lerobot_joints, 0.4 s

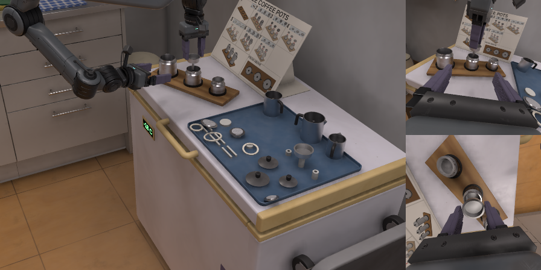R joints 73 18 -108 91 -67 -16 119, 409 -65 136, 0 0 -100, -69 72 0, 50. L joints 11 31 -109 95 71 -6 -153, 264 21 119, 84 -49 -23, -51 -86 0, 94. Torso joints 614. Base. Camera -1231 -519 951, 80 20 -57, 26 -97 3
{"right_j1.pos": 73.3, "right_j2.pos": 17.7, "right_j3.pos": -108.1, "right_j4.pos": 91.1, "right_j5.pos": -66.9, "right_j6.pos": -16.0, "right_j7.pos": 118.7, "right_grip.pos": 53, "left_j1.pos": 11.2, "left_j2.pos": 30.6, "left_j3.pos": -109.4, "left_j4.pos": 94.6, "left_j5.pos": 71.2, "left_j6.pos": -6.1, "left_j7.pos": -152.6, "left_grip.pos": 100, "t1.pos": 613.9, "forward.pos": 0.0, "left.pos": 0.0, "turn_left.pos": 0.0}

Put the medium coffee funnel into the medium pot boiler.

{"right_j1.pos": 72.7, "right_j2.pos": 17.7, "right_j3.pos": -108.4, "right_j4.pos": 90.4, "right_j5.pos": -66.1, "right_j6.pos": -16.5, "right_j7.pos": 117.9, "right_grip.pos": 45, "left_j1.pos": 11.2, "left_j2.pos": 30.6, "left_j3.pos": -109.4, "left_j4.pos": 94.7, "left_j5.pos": 71.2, "left_j6.pos": -6.1, "left_j7.pos": -152.6, "left_grip.pos": 100, "t1.pos": 613.9, "forward.pos": 0.0, "left.pos": 0.0, "turn_left.pos": 0.0}
